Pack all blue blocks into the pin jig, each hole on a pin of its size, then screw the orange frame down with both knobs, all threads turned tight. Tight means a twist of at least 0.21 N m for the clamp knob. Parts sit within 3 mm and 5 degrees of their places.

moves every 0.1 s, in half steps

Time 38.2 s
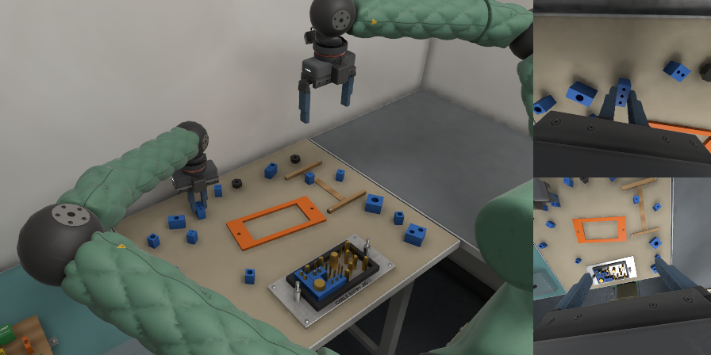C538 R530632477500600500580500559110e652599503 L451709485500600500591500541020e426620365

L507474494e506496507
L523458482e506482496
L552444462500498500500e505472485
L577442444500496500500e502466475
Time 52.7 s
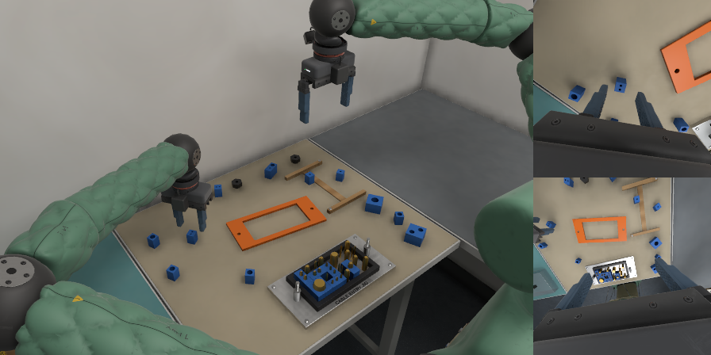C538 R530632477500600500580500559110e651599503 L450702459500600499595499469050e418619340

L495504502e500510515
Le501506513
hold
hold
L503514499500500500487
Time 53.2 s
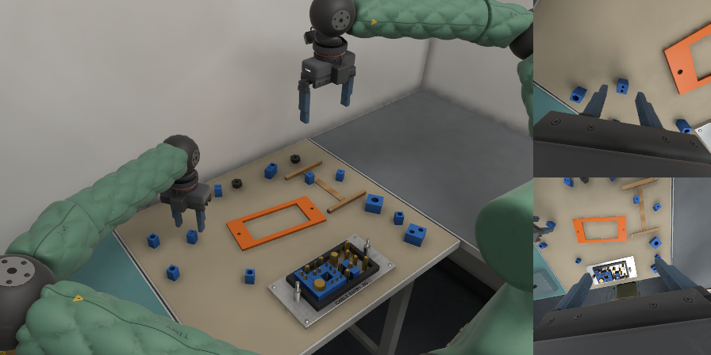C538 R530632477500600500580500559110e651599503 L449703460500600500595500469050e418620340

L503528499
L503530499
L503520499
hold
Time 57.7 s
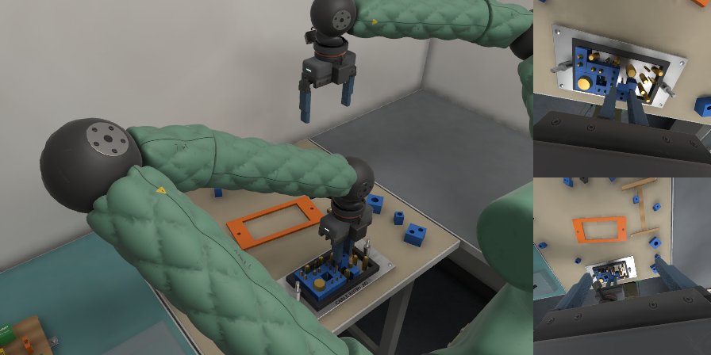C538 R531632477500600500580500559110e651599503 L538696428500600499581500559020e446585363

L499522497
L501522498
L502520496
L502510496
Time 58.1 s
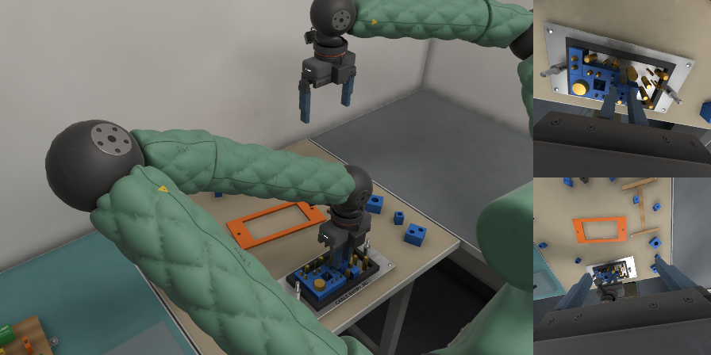C538 R530632477500600500580500559110e651599503 L538701428500600499581500559020e445587366

L499502497
hold
hold
L501498498500500500517
hold
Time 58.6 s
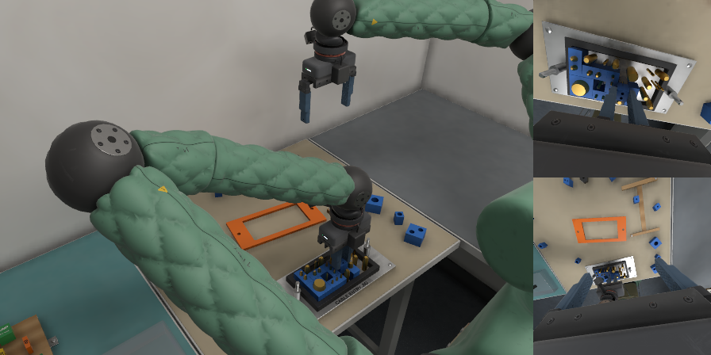C538 R530632477500600500580500559110e651599503 L538701428500600499581500559020e445588367

hold
hold
L499496497
L491488505e497502497
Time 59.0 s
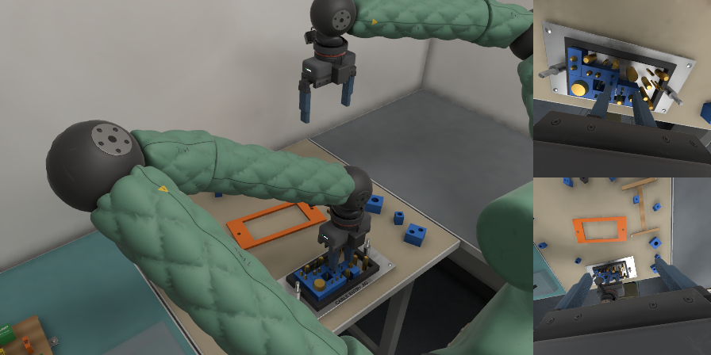C538 R530632477500600500580500559110e651599503 L538701428500600499581500559037e445588367

L479480517500504500500
L460478537498528499500
L441482555496552498500
L434486561495570498500e460562502
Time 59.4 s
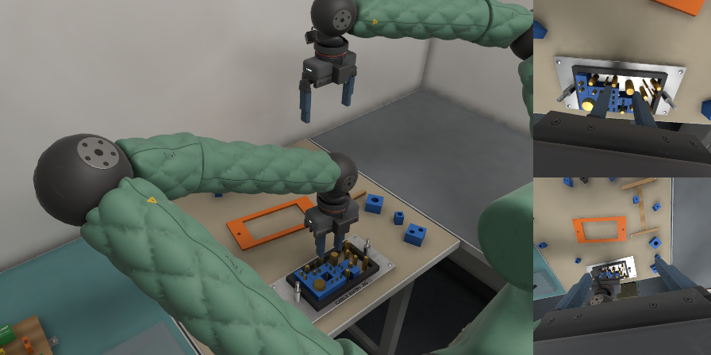C538 R531632477500600500580500559110e651599503 L530698436501600498591500542037e440593364

L435488559492584499500e467560510
L441492555493590501500e476556520
L442494553493594501500e481554524
L442494553492594503500e488548527
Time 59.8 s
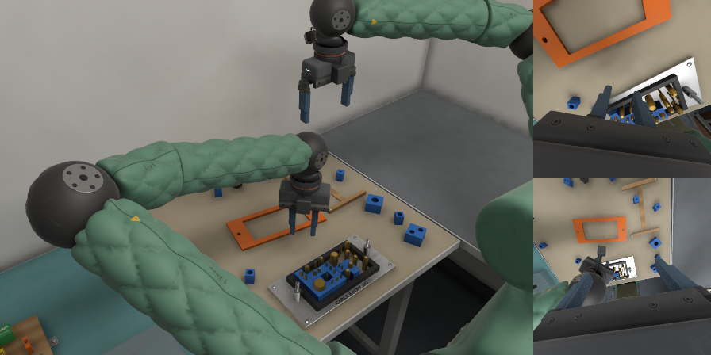C538 R530632477500600500580500559110e651599503 L518696447499600492599500485037e434603366

L443496551492594503500e492542527
L443496551493594506500e497536527
L442498553497594507500e498532525
L445500550497592507500e497528521
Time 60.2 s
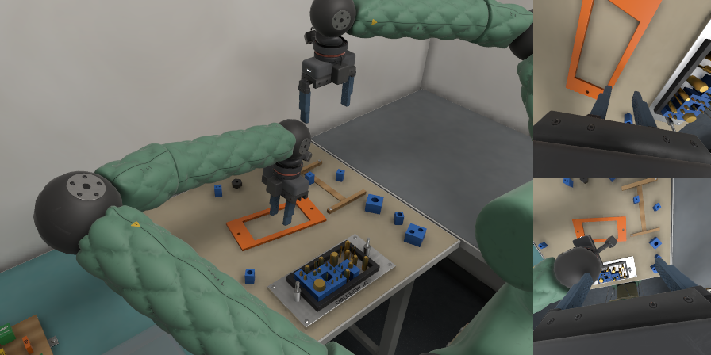C538 R530632477500600500580500559110e651599503 L503696461488599491558500419037e433610370

L445496550498592510500e497526516
L446498553500594511500e493528510
L445500555500594509500e492528508
L445500555502592510500e487528499
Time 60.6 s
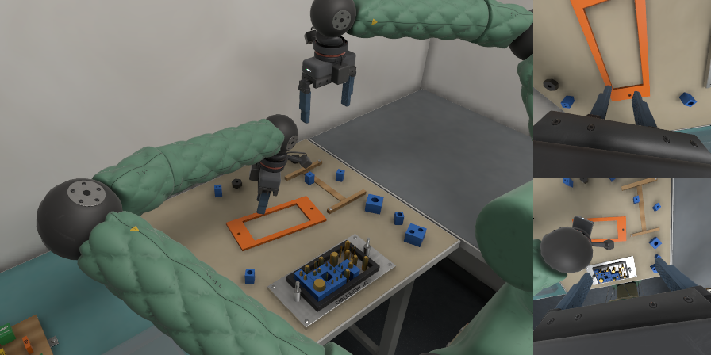C538 R530632477500600500580500559110e651599503 L491696473479598501492500400037e432615371

L446500557505594509500e485532495
L445500561505596509500e480538491
L445502561508594508500e479542489
L447504562508588506500e477548488
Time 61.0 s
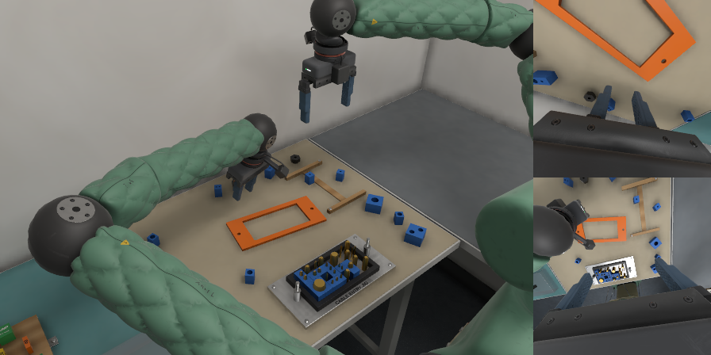C538 R530632477500600500580500559110e652599503 L479697487481596519429500429037e428621368

L447506562509586504500e478554490
L443508565509580504500e483554499
L441512566508572501500e487560510
L451514553506548501500e493554516
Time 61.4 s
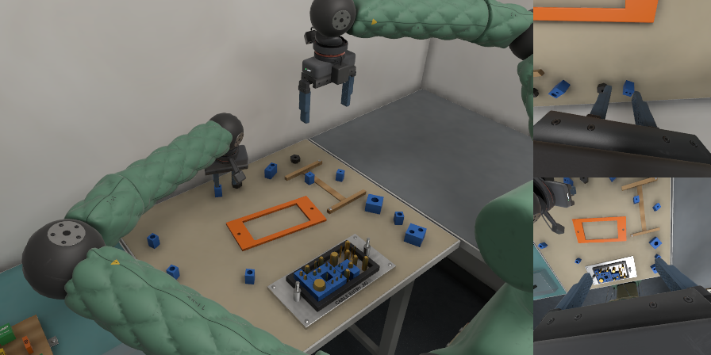C538 R530632477500600500580500559110e652599503 L467700501494595532402500482037e424631367

L469516530e500536520
L485510513e504520517
L497500503502500501500
hold
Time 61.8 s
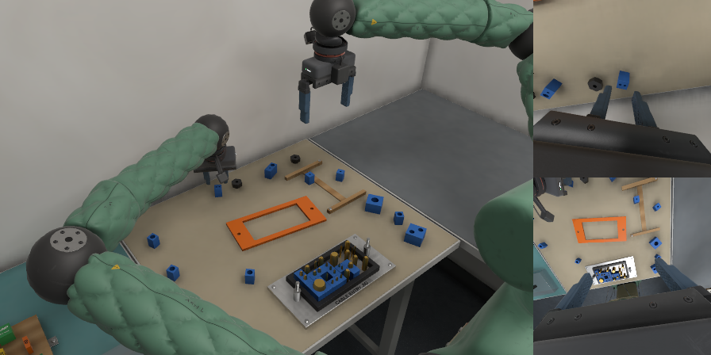C538 R530632477500600500580500559110e652599503 L462703506497594534401500490037e424634368

L501498498
hold
hold
L501512498
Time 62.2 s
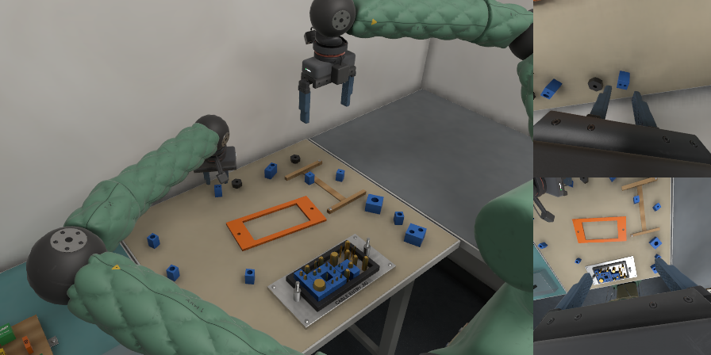C538 R530632477500600500580500559110e652599503 L462703506497594534401500490037e424634368

L502528496
L502530496
L501520498
hold
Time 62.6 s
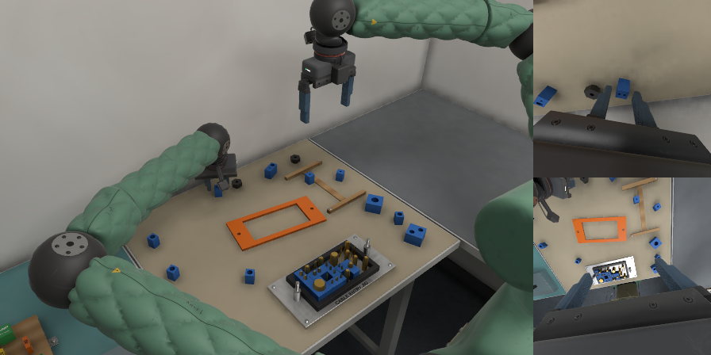C538 R530632477500600500580500559110e652599503 L462709506497594534401500490037e423638368

L501500498
hold
hold
L501496498500502500463
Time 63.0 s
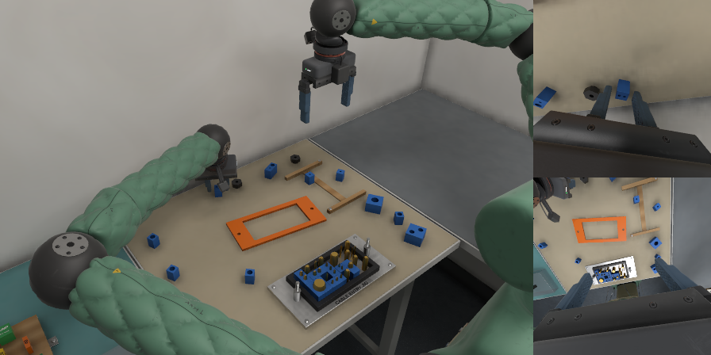C538 R530632477500600500580500559110e652599503 L462709506497594534401500490037e423638368

hold
L501496498500500500500
hold
L501494498
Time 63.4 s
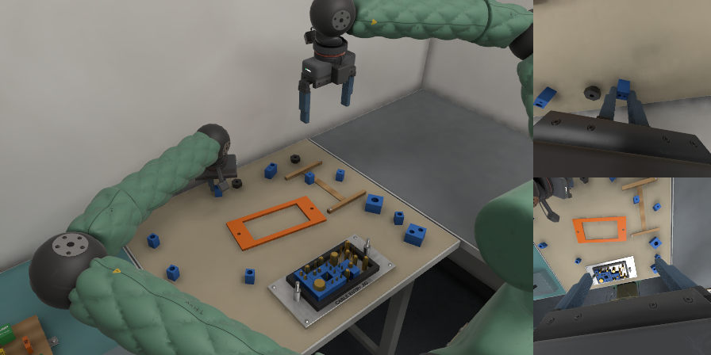C538 R530632477500600500580500559110e652599503 L462709506497594534400500490020e423638368

L504484495
L511470490e505488504
L532454472500496500500
L556444457500492500500
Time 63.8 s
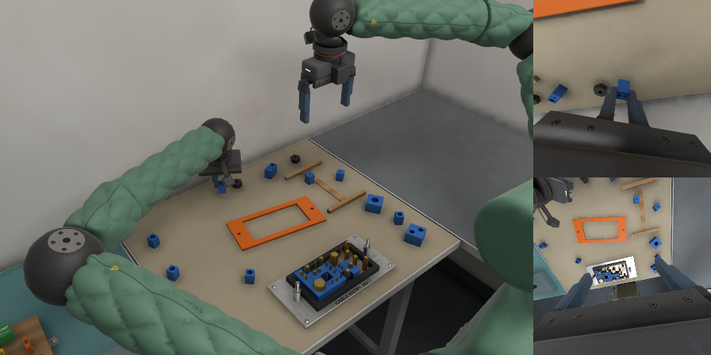C538 R530632477500600500580500559110e652599503 L467702502496594534401500488020e423634367

L579448441500488500500e504468491
L594456430500484500500e508460492
L598468425498480499500e511466500
L602474422498478499500e513470506
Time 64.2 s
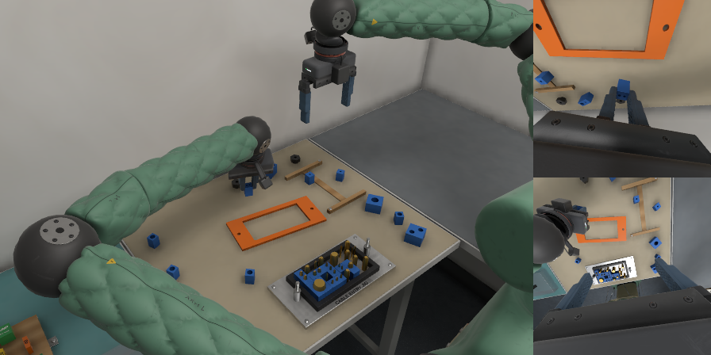C538 R530632477500600500580500559110e652599503 L484694489492594534403500477020e424624363

L601480424498480499500e515470511
L604484423498478499500e518468519
L602488422498478499500e522470525
L603490421500478500500e527470529
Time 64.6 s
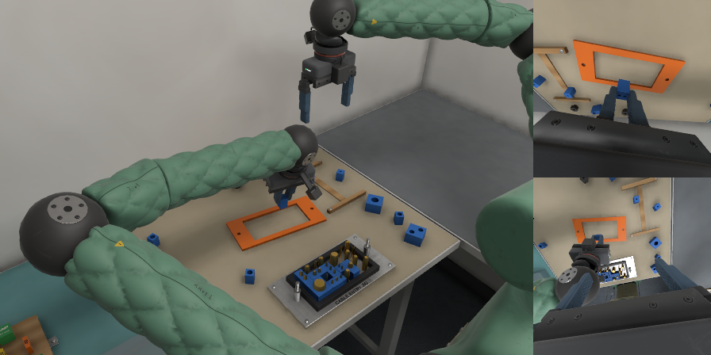C538 R530632477500600500580500559110e651599503 L506691472487594532408500462020e428615365

L603494421500478500500e531472538
L602496422498478499500e535472544
L604498423498480499500e541472551
L601502424498482499500e544476554
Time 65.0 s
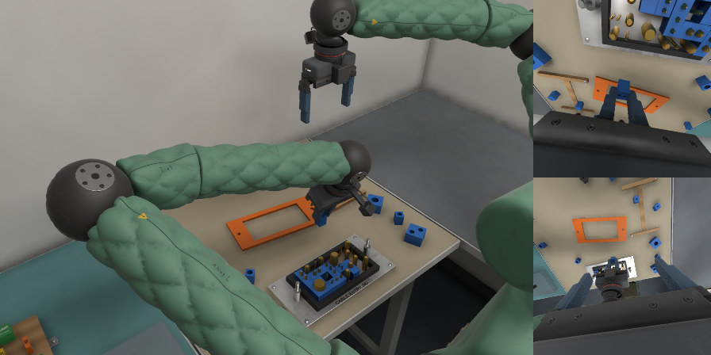C538 R530632477500600500580500559110e651599503 L529690456482594529415500447020e437607374

L592506429498486499500e544480554
L579510439501492498500e542486549
L556512457501496498500
L532512472
